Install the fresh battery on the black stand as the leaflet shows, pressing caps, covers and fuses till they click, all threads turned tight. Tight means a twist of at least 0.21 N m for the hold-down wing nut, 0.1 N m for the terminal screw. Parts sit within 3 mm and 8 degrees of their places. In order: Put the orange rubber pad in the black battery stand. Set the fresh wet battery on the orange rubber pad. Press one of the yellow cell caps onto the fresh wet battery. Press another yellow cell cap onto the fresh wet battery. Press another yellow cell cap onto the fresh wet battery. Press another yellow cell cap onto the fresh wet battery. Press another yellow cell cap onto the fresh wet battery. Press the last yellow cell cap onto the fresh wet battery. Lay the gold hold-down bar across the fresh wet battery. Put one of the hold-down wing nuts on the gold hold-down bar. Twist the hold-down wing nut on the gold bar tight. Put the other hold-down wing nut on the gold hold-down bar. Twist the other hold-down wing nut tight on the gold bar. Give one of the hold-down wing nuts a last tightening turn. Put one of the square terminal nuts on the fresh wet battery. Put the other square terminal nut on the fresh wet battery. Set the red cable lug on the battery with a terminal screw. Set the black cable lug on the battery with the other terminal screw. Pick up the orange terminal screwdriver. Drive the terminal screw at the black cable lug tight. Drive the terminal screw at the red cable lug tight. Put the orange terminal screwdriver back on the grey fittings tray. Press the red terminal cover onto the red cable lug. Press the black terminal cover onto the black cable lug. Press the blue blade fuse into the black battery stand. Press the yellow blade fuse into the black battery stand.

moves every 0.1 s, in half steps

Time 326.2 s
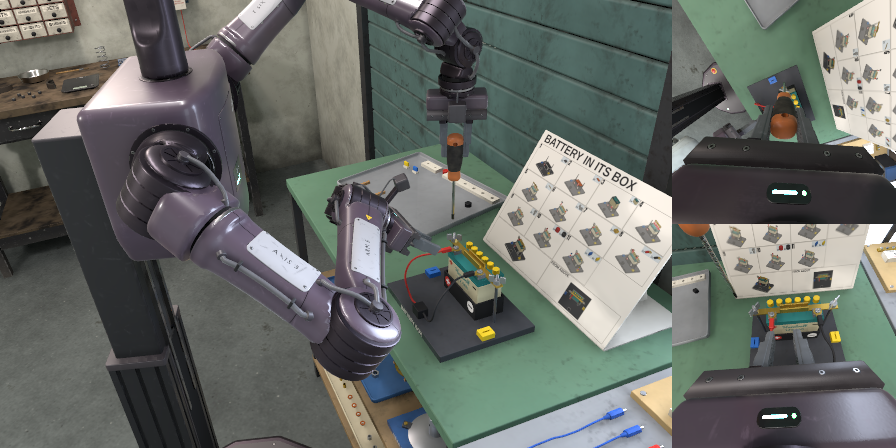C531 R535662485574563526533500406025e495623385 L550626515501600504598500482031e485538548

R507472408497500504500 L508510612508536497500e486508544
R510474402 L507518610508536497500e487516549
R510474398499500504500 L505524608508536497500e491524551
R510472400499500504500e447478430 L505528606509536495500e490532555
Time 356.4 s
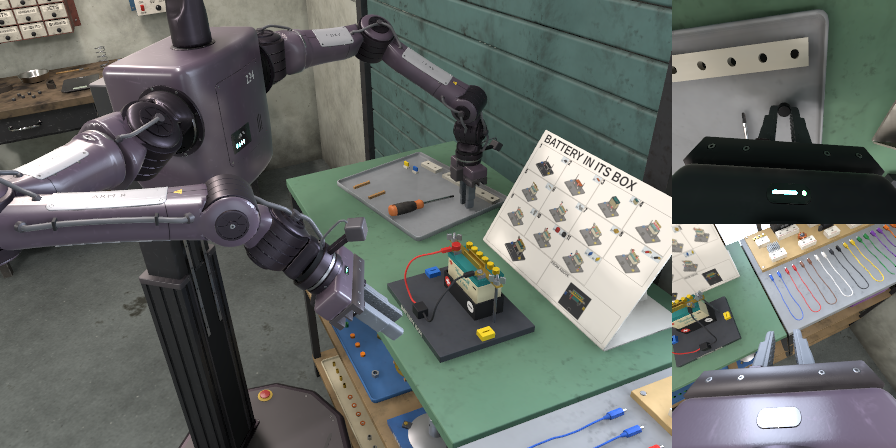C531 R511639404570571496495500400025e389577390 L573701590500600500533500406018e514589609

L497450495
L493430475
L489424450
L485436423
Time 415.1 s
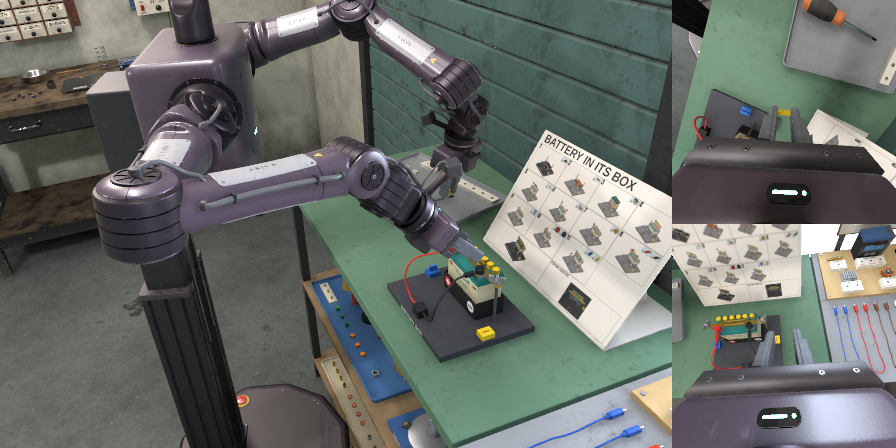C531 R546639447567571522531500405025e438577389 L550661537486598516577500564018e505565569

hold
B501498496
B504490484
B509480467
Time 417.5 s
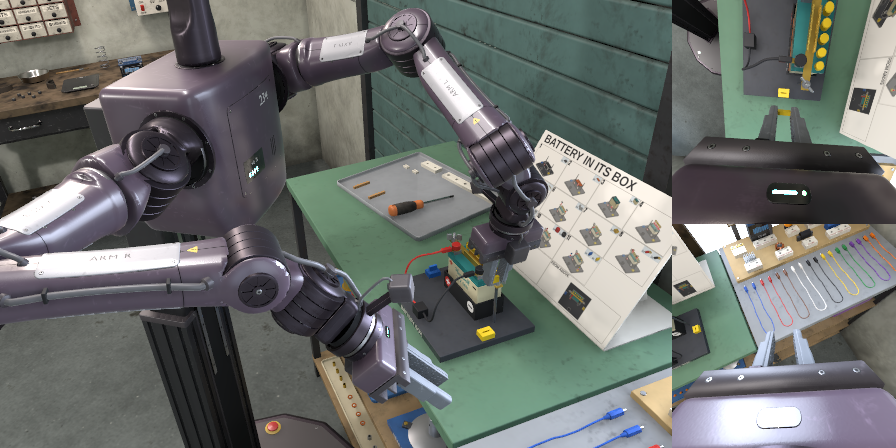C531 R522639374570571497496500400025e400577358 L558664457493598520594500533018e527566503

L496560512
L496572512
L496578514
L494576513
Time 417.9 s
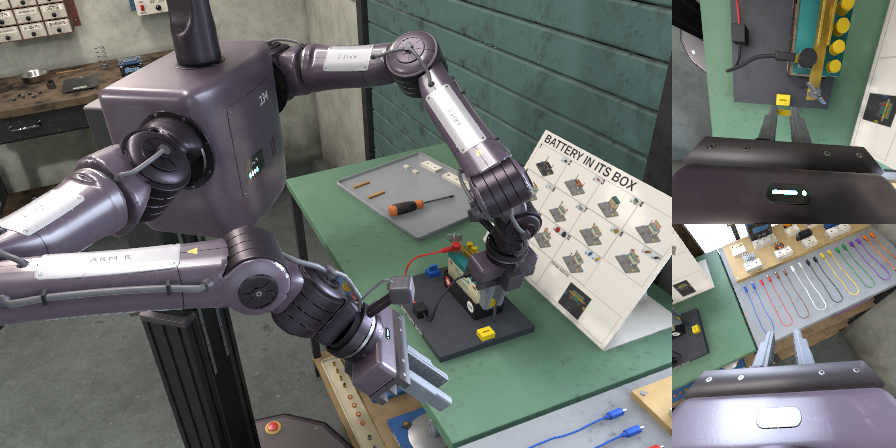C531 R522639373570571497496500400025e400577358 L558680459492598520594501533018e529575503

L494562511
L495546507
L497524506
hold
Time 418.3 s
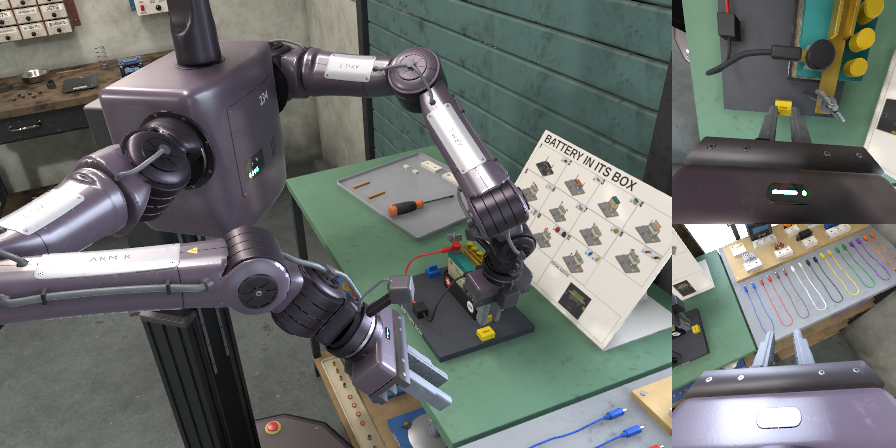C531 R522639373570571497496500400025e400577358 L557689460493598520594500533018e529582503

hold
hold
hold
L498512502
L498524502
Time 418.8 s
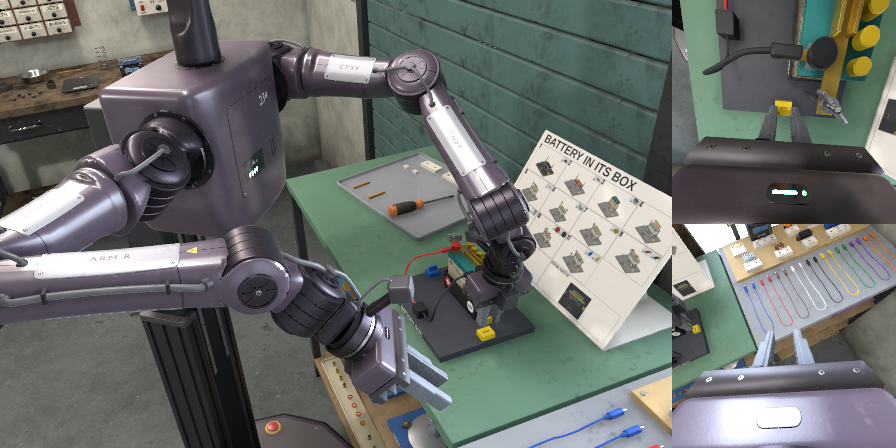C531 R522639373570571497496500400025e400577358 L557690460493598520594500533018e529583502

L495522503
L495512503
L497504504
L499504504
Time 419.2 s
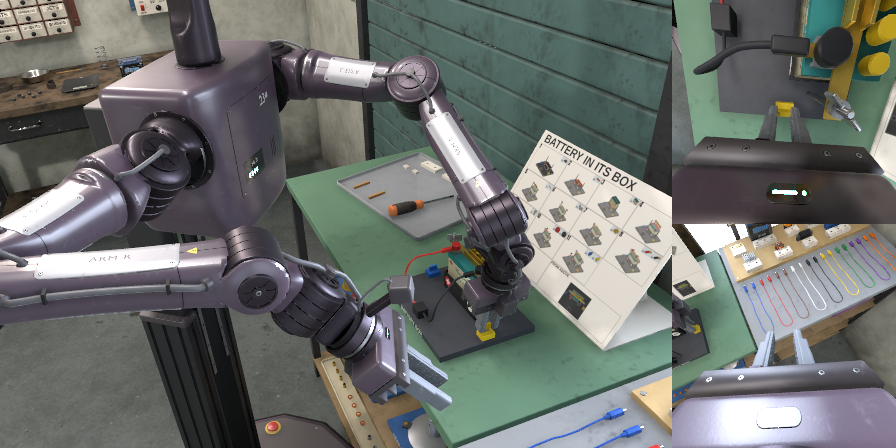C531 R522639373570571497496500400025e400577358 L557693460493598520594500533018e528586501

L500512502
L500518500
L500518500
hold
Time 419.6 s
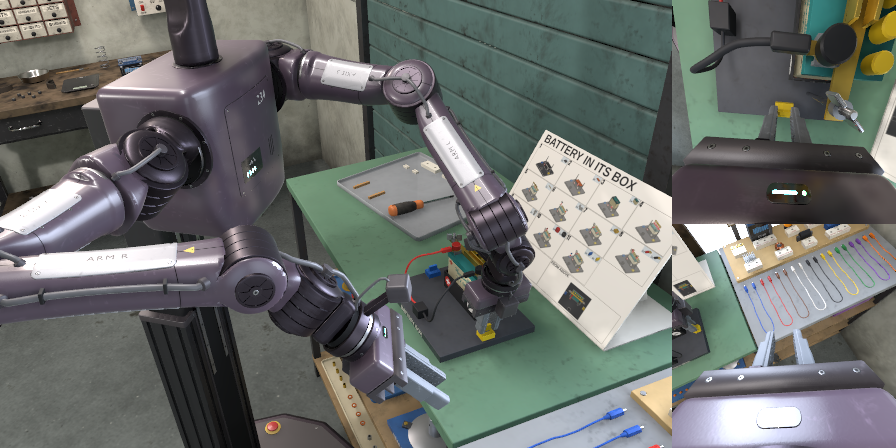C531 R521639374570571497496500400025e401577358 L557694460493598521594500533018e527587500

hold
hold
L498520500
L498524500
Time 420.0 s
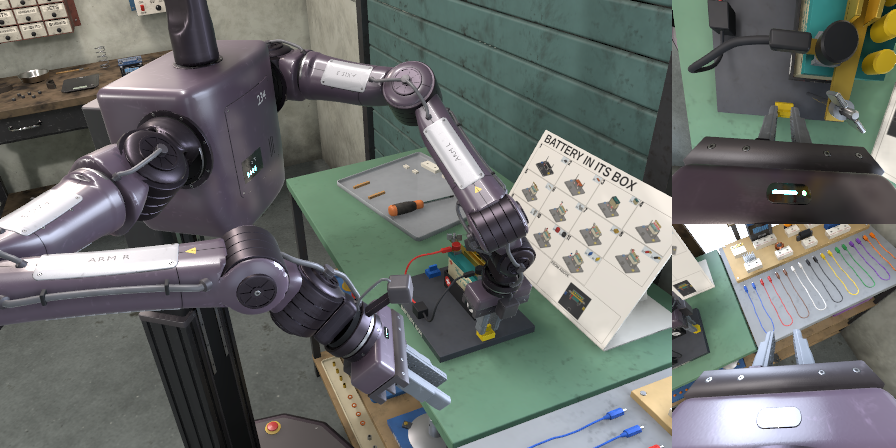C531 R521639374570571497496500400025e401577358 L557694460493598521594500533018e527588499

L498528500e498528502
L498532500e497532504
Le497524504
hold
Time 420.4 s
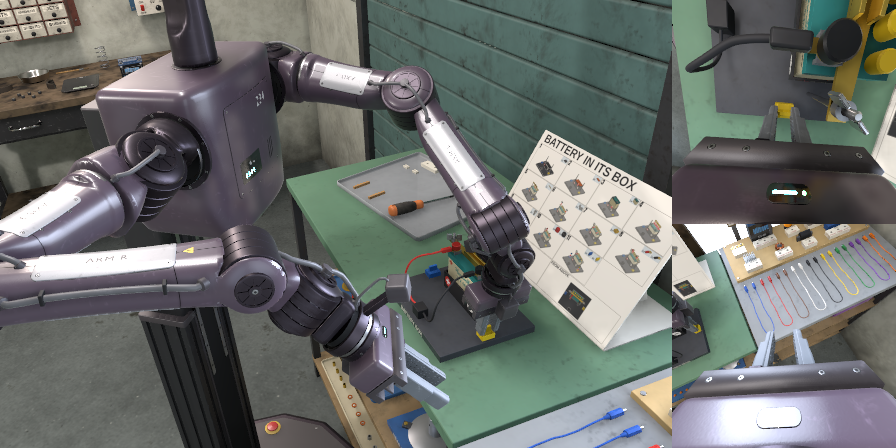C531 R521639374571571497496500400025e401578358 L557695460493598521594500534018e527590499

hold
hold
L498518502
L497508504496502499500
L497500504
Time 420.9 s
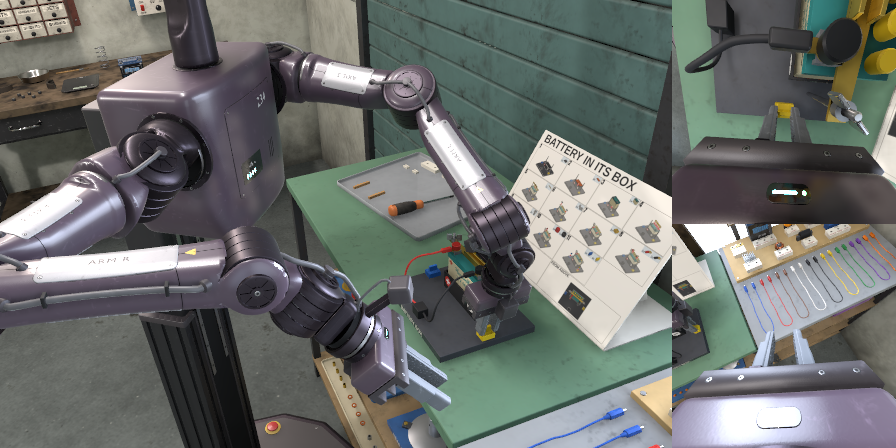C531 R522639373570571497496500400025e401578358 L557695460493598520594500533018e528589501

L497494504
L497492504
hold
hold
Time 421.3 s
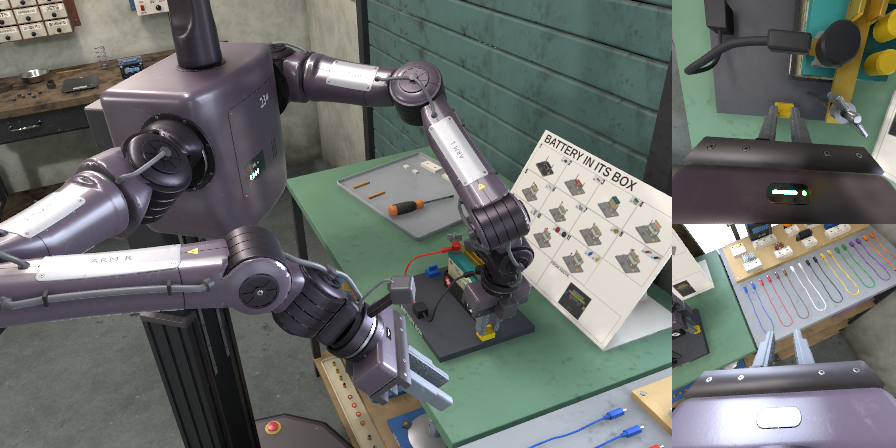C531 R522639373570571497496500400025e400577358 L557695460493598519595500533018e529588503

hold
L497494504
L497498504500500500511
hold
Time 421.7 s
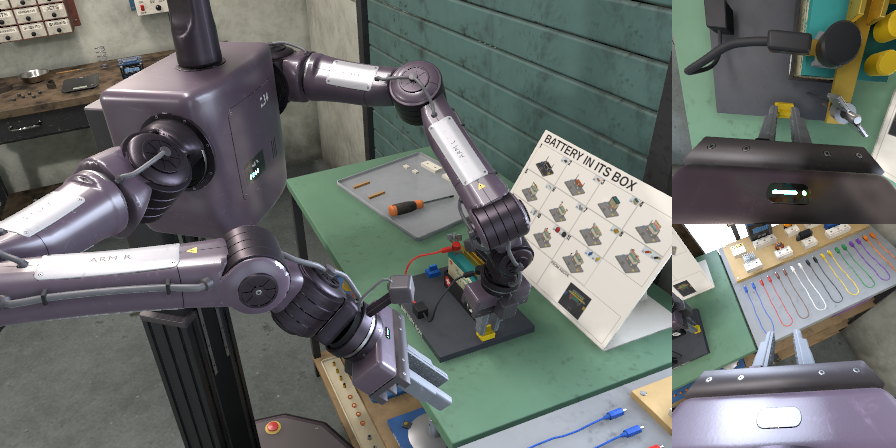C531 R522639373570571497496500400025e400577358 L557695460493598519595500533018e529588503

hold
hold
hold
hold
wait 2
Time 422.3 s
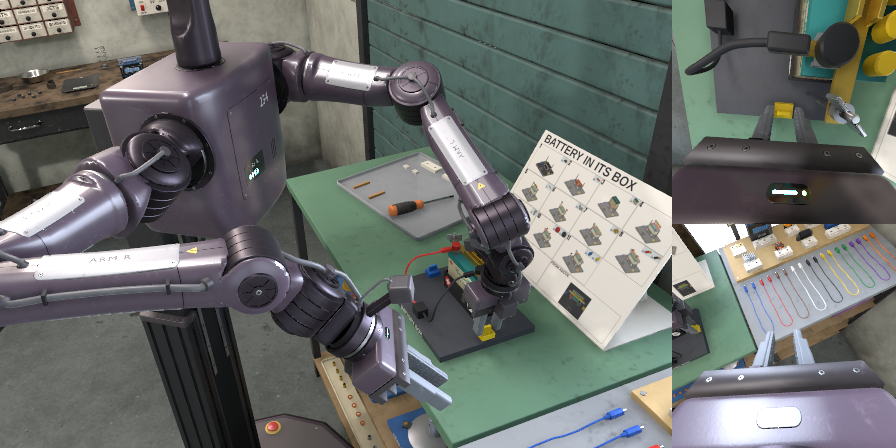C531 R522639373570571497496500400025e400577358 L557695460493598519595500533029e529588503

L498480500
L501458496
L503442494
L501432494
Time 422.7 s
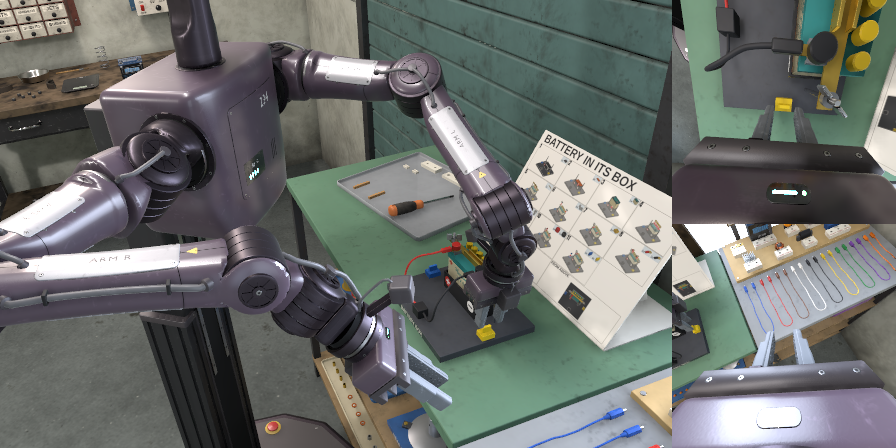C531 R522639373570571497496500400025e400577358 L557689459493598519595500533029e529584503

L501416494
L499404496500500500531e494436499
L484402496498500500500e493422509
L468408499494498497500e496424526
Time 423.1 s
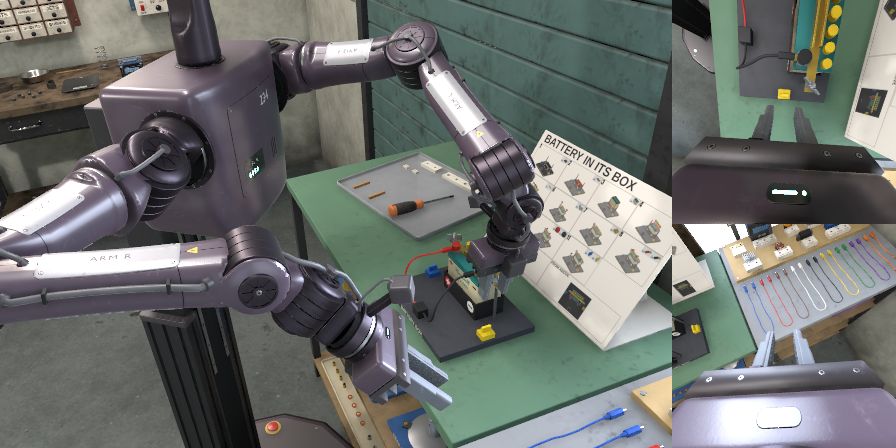C531 R522639373570571497496500400025e400576358 L557667457494598518595500533029e529570505

L437436505488498496500e505440551
L410460507484500496500
L400472508482500495500
L404476507482500495500
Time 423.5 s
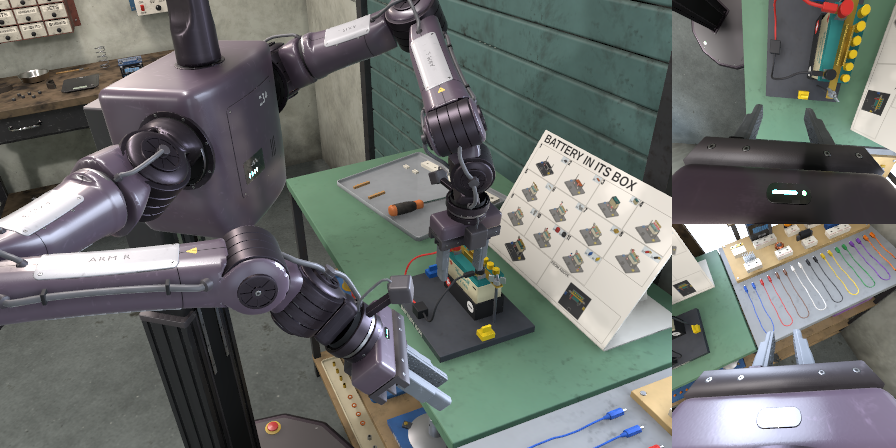C531 R522639373570571497496500400025e400577358 L540656457498600508594500533060e531559520

L423482505484500496500
L443488504490500497500
L469494502496500499500
hold
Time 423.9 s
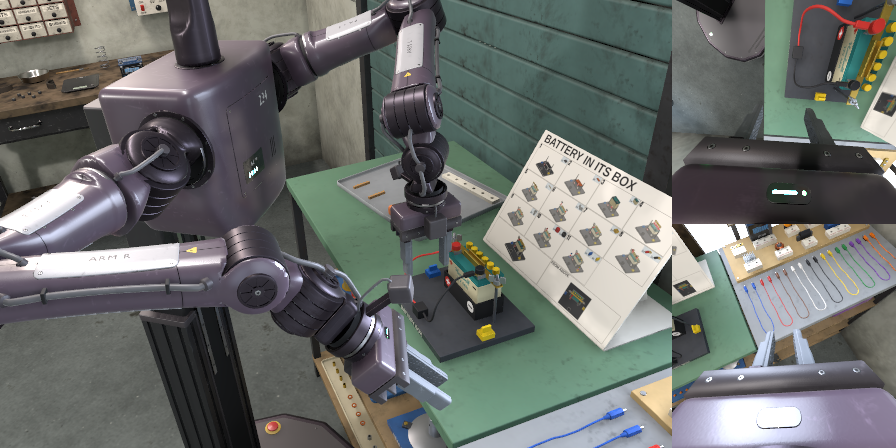C531 R522639373570571497496500400025e400577358 L528654458501600500594499533060e532559527

hold
hold
hold
hold
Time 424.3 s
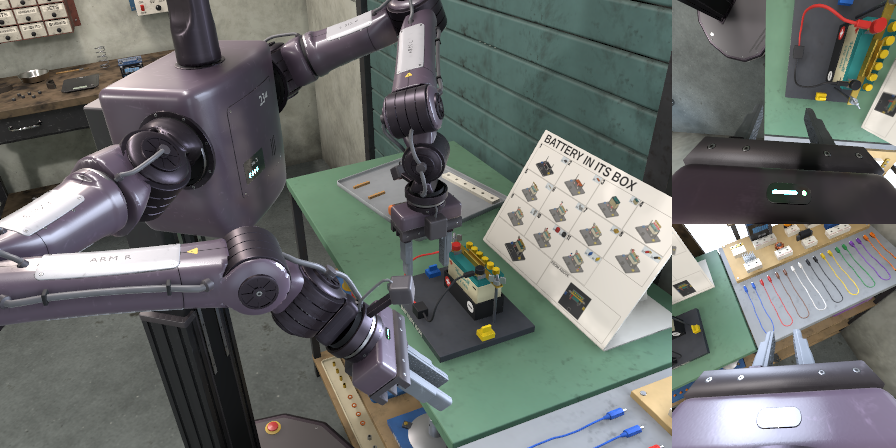C531 R522639373570571497496500400025e400577358 L528654457500600500594500533060e532559527

hold
hold
hold
hold
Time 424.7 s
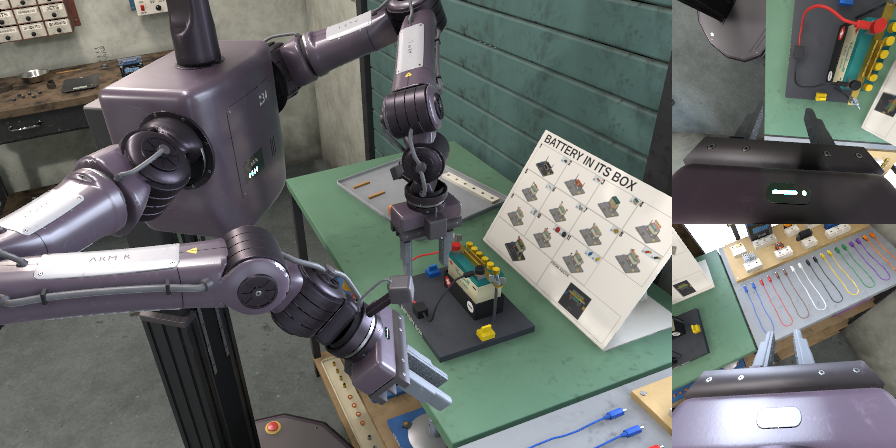C531 R522639373570571497496500400025e400577358 L528654457500600500594500533060e532559527

hold
hold
hold
hold
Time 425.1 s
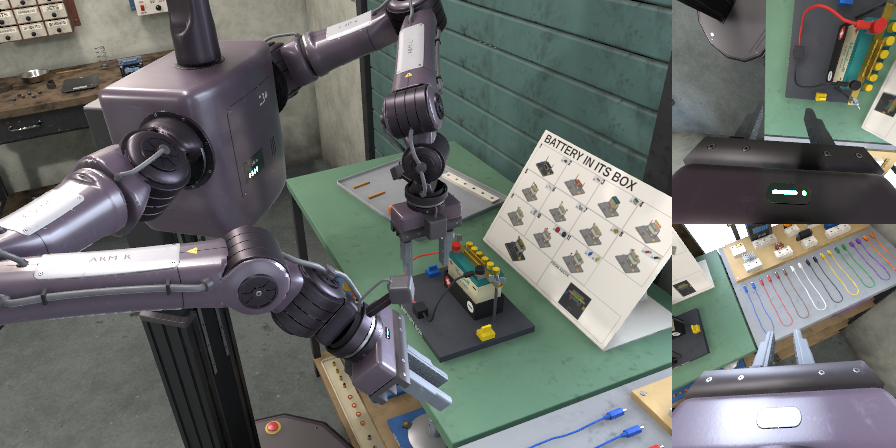C531 R522639373570571497496500400025e400577358 L528654457500600500594500533060e532559527

done
